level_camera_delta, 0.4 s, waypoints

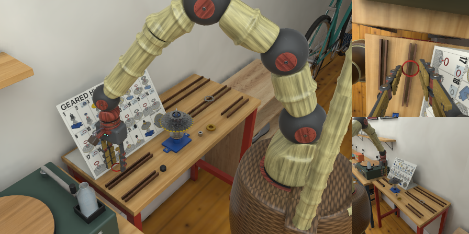R -211 833 838, 0 100 0, -86 0 50, 39. Base. Camera 919, 0 60 80, 100 1 0

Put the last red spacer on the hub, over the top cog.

R599435597498500497490 B500500500
